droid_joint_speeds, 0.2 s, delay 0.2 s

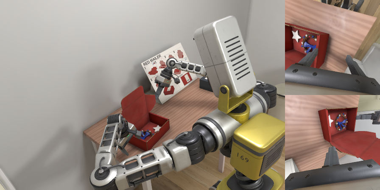R joints 81 22 -65 74 -80 79 -151, 530 0 155, 0 61 -79, -35 74 57, 0. L joints 73 77 -73 117 -83 77 -125, 388 275 66, 9 -30 -95, -26 91 -32, 90. Torso joints 369. Base. Camera -343 607 843, 73 -43 -53, -57 -81 -12

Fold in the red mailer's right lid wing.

[0.05, -0.06, -0.15, 0.48, -0.47, -0.33, 0.43, 1.00, 0.00, 0.00, 0.00, 0.00, 0.00, 0.00, 0.00, 0.19, 0.000, 0.000, 0.000, 0.00]
